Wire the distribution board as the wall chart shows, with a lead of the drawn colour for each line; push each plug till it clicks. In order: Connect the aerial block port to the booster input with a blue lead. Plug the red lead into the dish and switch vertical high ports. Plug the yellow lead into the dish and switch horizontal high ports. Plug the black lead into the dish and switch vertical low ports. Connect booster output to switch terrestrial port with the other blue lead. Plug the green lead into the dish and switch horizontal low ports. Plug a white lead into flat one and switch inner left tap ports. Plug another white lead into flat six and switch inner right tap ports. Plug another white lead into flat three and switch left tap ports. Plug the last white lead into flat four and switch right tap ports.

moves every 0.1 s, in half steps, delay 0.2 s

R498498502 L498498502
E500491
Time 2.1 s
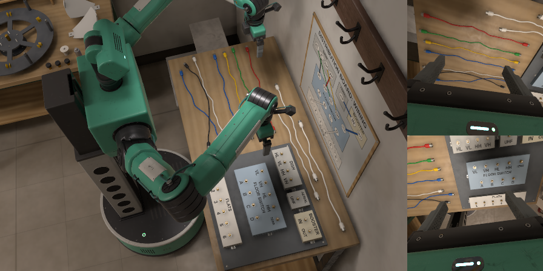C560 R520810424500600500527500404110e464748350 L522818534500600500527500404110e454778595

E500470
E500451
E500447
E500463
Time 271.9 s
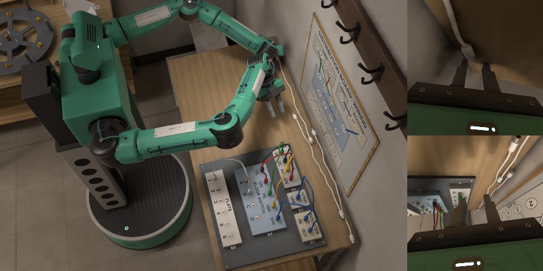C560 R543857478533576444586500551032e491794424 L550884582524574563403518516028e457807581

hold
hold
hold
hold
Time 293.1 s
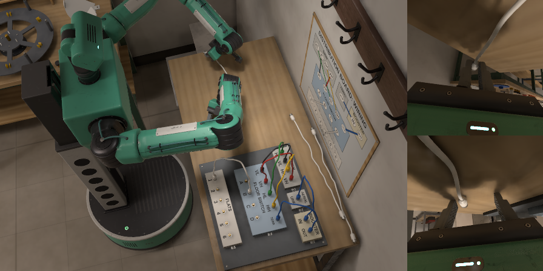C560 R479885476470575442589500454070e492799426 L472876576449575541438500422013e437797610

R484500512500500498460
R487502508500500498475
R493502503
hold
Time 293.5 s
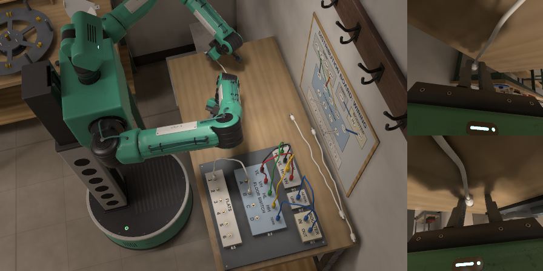C560 R477885477470575441589500454029e492800427 L472876576449575541438500422013e437797610

hold
hold
R498502500502500500478
hold
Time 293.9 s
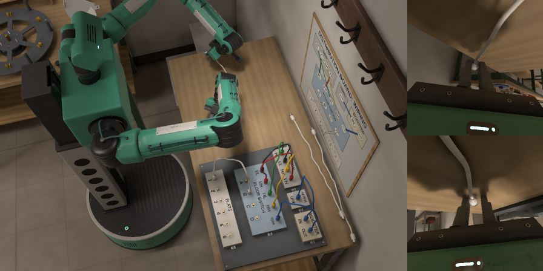C560 R477885478470575441589499454022e492800428 L472876576449575541438500422013e437797610

hold
hold
R498500498 L498496498498500498500
R498488498509500495500 L498484498493500493500
R498472498518500491500 L498470498488500486500
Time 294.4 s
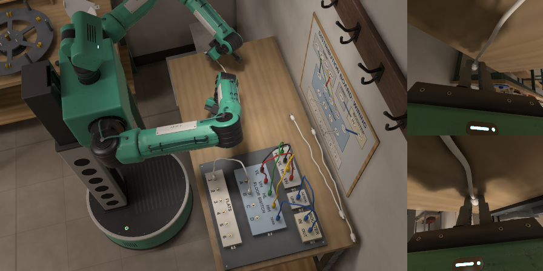C560 R476885478470575441589500454013e492800428 L472876576449576541438500422013e437797610

R497452495522500489500 L499462496487500482500
R497438493522500487500e491450446 L497458491485500481500e467476527
R502426488522500489500e488444439 L500458488485498481500e468476521
R503420484522500489500e483448430 L503458482485498479500
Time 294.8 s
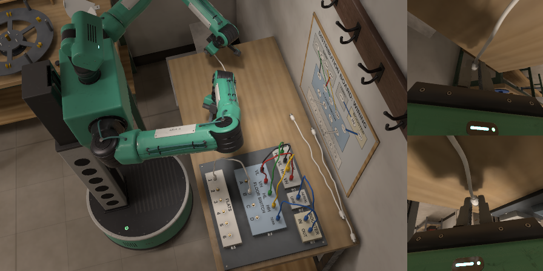C560 R476877478476584452589500454013e492794420 L473870575458584534437500422013e432794615

R502422476524500488500e477452415 L504452476484500477500
R504426466526500488500e471460404 L506442466482500475500
R503430454528500488500e464470389 L507436455482498475500
R505432442529500486500 L511434443482498475500
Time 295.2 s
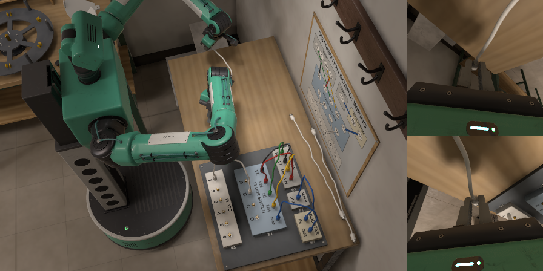C560 R477860474484594469589500454013e488782404 L474860571473594522438501422013e423789620

R507434434529500486500 L513434433484498475500
R507438430526500488500 L514436429486498475500
R508440428524498490500 L516438426486498475500
R508440426524498490500 L515442423484498477500e511474482
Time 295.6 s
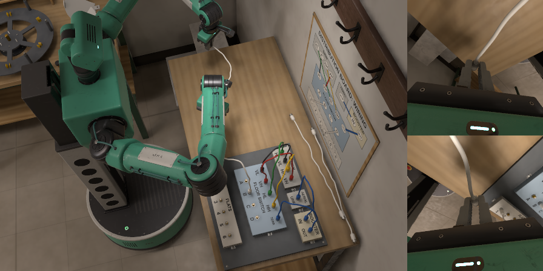C560 R479845461494599490589501455013e477777377 L476845558492599510440503420013e419784622

R508444426522500491500 L515446419485496479500
R508450424520500491500e420530410 L518448416487496480500
R508454424518498491500e420534420 L519452412489496480500
R508456426517498493500e424542431 L519454410491496482500
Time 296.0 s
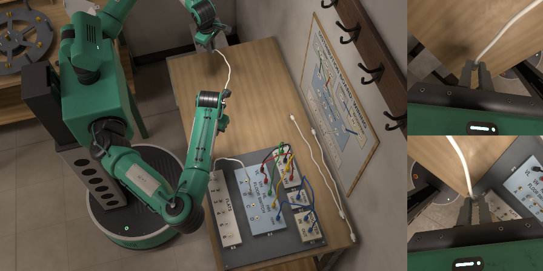C560 R481833444501600509590503456013e460782352 L480833541509600499442505419013e422778618

R507458430517498493500e429544442 L519456410491496482500
R507460430517498493500e431542452 L519460408489496482500
R506464428517498493500 L518466406489496482500
R506470424517498493500 L519472406489496482500
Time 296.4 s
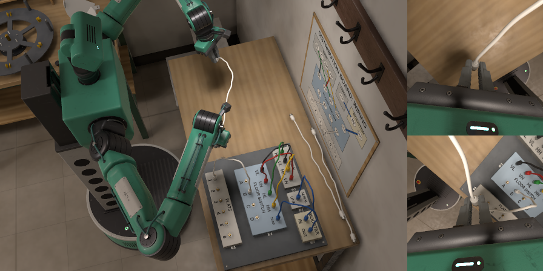C560 R483823428507597523591503458013e442791335 L485823520523597493446506416013e429771608

R509480420517498493500 L520478404489494480500e534476439
R509486418518496491500 L520484402489494480500e533476433
R507490418518496491500 L520490402489494482500e536484429
R507494420518498491500 L518494402489494482500e536488427
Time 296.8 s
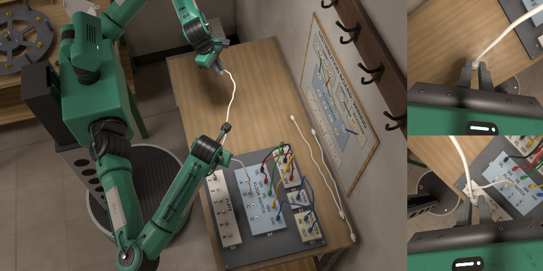C560 R486818410512592537592504460013e425803326 L490817498537592486450507414013e437766595

R509496422518498491500 L520494402489494482500e533488422
R508496424517496493500 L520496402489494482500e530490418
R505494430517496493500 L520496402489492482500
R504496438515498492500 L520494404488492484500
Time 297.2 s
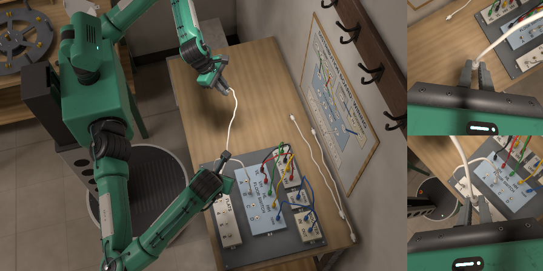C560 R488817392517585550593503463013e410814322 L495816476549585482455506411013e445762578

R504496450511498494500 L516494413492494487500
R502496466509498495500 L514496427494496489500e514498427
R501496484 L507498459
R498496498
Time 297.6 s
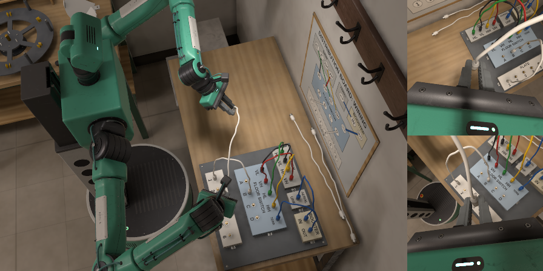C560 R490816378520577560594502466013e402821321 L500816453560577479461505408013e451760555

hold
hold
L498498500
hold
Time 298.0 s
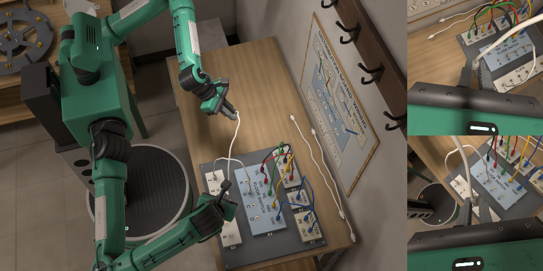C560 R490816377520577560594502466013e402821321 L500816451560577478461504408013e451760554

B500497499
B501488495
B501476490
B501464485
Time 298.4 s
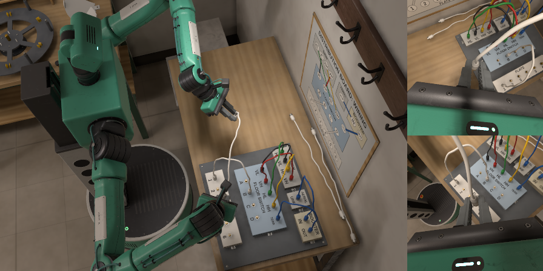C560 R490816376520577560594502465013e401821321 L501816450560577478461504408013e451760553

B501455481
B502449478
B502446477
B502446477
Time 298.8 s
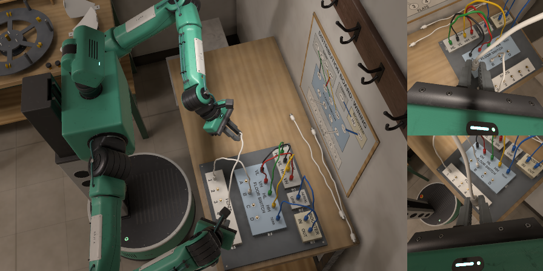C560 R489816348524577559591502460013e397821298 L504816421559577475455505411013e461760527

B501449478
L496496506 B501455480
B501464484
B501475489
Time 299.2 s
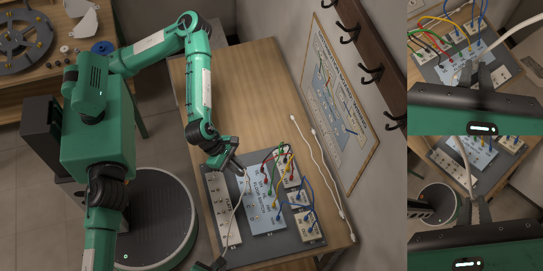C560 R486816321527577557589503454013e392821280 L505816393557577471450505413013e468760505

B501487495
hold
hold
hold
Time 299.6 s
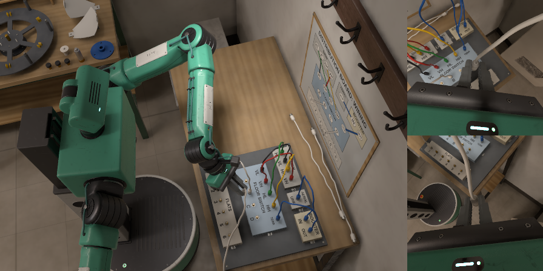C560 R484816309529577557588502452013e388821267 L505816380556577470448505415013e472760490

hold
hold
hold
hold
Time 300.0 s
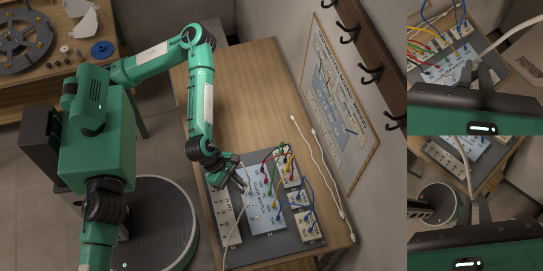C560 R484816309529577557588502452013e388821267 L505816381556577470448505415013e472760490

hold
hold
hold
R502500532502496498500 L502502506498496498500
